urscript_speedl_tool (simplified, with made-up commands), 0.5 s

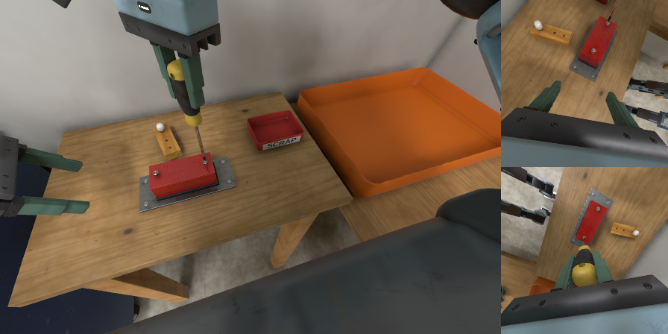R -94 176 262, -3 100 -2, -82 -1 57, 31. L -293 291 175, 49 82 30, 53 -1 -85, 85. Base. Camera 398, 0 81 59, 100 0 0

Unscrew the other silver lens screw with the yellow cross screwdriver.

right: speedl(in_tool([0.001, -0.002, 0.000, -0.06, -0.02, 2.03]), a=5)
right: rq_move(255)
left: speedl(in_tool([0.000, 0.000, 0.000, 0.00, 0.00, 0.00]), a=5)
left: rq_move(58)
set_base([0.000, 0.000, 0.000])
